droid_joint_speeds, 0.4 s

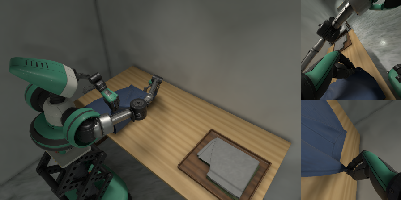R joints 92 21 -89 48 107 -47 -63, 719 -92 893, 33 -9 -94, 28 96 0, 0, tips 15 39 124, 21 52 126, 6 51 126, -13 47 122, -28 49 110. L joints 80 30 -66 128 81 -67 7, 304 -94 1004, 0 -13 -99, -4 99 -13, 0, tips 14 -41 125, 20 -54 126, 5 -52 126, -13 -47 122, -28 -49 109. Torso joints 226. Base. Camera -227 -924 1930, 54 51 -67, 65 -76 -5

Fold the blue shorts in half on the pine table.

[0.01, -0.02, -0.01, -0.01, -0.02, 0.00, 0.03, 0.99, 0.000, 0.000, 0.000, 0.000, 0.000, 0.000, 0.000, 0.000, 0.000, 0.000, 0.000, 0.000, 0.000, 0.000, 0.000, -0.02, 0.05, 0.02, 0.03, 0.02, 0.01, -0.02, 1.00, 0.000, 0.000, 0.000, 0.000, 0.000, 0.000, 0.000, 0.000, 0.000, 0.000, 0.000, 0.000, 0.000, 0.000, 0.000, 0.000, 0.000, 0.072, -0.001]
